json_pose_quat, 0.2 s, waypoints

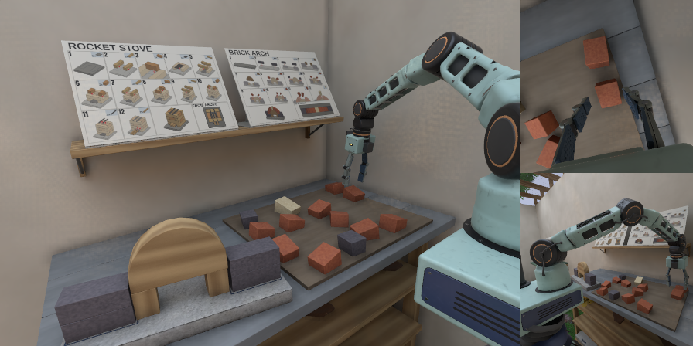R 618 -353 878, 15 -2 -99, -9 -100 1, 73. Base. Camera -68 524 1222, 81 -51 -27, -54 -84 -5
{"arm": {"position": [0.618, -0.353, 0.878], "rotation": [0.006, 0.996, -0.043, 0.078], "gripper": 0.073}, "base": [0.000, 0.000, 0.000]}

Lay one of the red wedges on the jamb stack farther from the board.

{"arm": {"position": [0.619, -0.355, 0.874], "rotation": [0.008, 0.996, -0.038, 0.081]}}
